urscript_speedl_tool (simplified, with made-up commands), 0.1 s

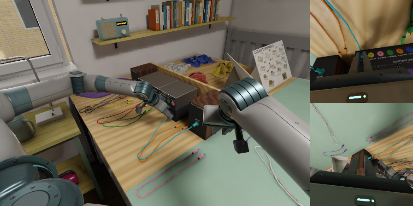R 195 393 433, 12 82 56, -98 -1 22, 21. L 45 552 747, 46 82 34, -60 0 80, 12. Base. Camera 595, -3 53 85, 100 7 0

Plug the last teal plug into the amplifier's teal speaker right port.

right: speedl(in_tool([0.000, 0.000, 0.000, 0.00, 0.00, 0.00]), a=5)
right: rq_move(214)
left: speedl(in_tool([0.000, 0.000, 0.000, 0.00, 0.00, 0.00]), a=5)
left: rq_move(202)
set_base([0.000, 0.000, 0.00])
